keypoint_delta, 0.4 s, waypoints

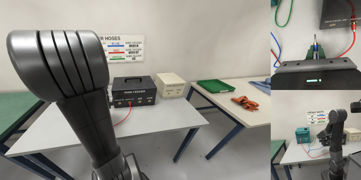R -207 489 502, -4 92 39, 99 0 11, 15. Base. Camera 600, 0 55 83, 100 0 0

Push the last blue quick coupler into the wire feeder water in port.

R566536526513501501485501498 B500500500
